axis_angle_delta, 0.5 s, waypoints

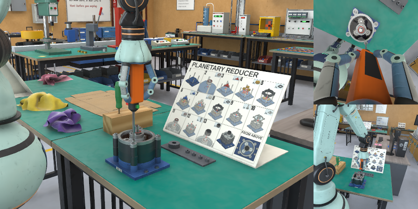R 315 -167 234, 0 1 -100, -7 -100 -1, 40, tips 0 -24 145, 24 16 146, -27 15 145. Base. Camera -205 -858 452, 63 73 -27, 75 -66 0

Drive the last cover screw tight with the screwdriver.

position: 0.0 0.0 -0.6; rotation: -0.25 -0.93 -0.25 0.1; gripper: 2.5; thumb: 0.0 1.3 -0.6; index: -4.1 -1.1 -2.6; middle: 3.8 -1.3 -2.2
base: 0.1 0.0 0.0
